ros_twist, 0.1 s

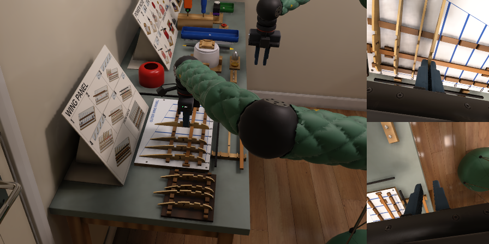R 658 -260 168, 0 1 -100, -98 -21 0, 21. L 843 76 68, 0 0 -100, 20 -98 0, 3. Camera 536 1076 878, 24 -75 -61, -95 -32 2

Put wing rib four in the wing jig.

right_twist: {linear: {x: 0.000, y: 0.000, z: 0.000}, angular: {x: 0.00, y: 0.00, z: 0.00}}
right_gripper: {position: 0.021}
left_twist: {linear: {x: 0.016, y: -0.056, z: -0.086}, angular: {x: 0.00, y: 0.00, z: 0.00}}
left_gripper: {position: 0.000}
